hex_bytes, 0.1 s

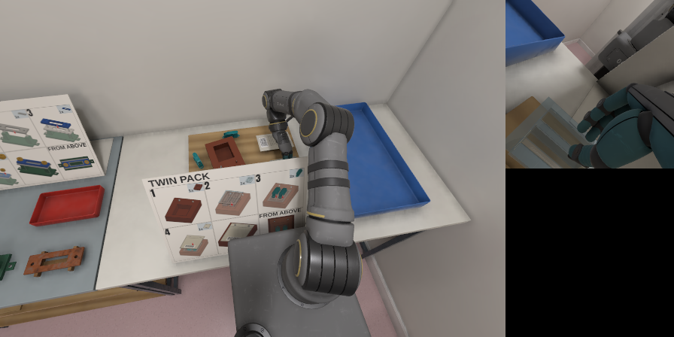R 119 656 454, 9 99 -14, 20 -16 -97, 14, tips 13 26 105, 18 53 105, 3 52 105. Base. Head -10 57. Camera 731, 0 84 54, 100 0 0

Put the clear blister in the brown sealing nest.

8047FF850800800800D25800800800800800800800800800800800800800800
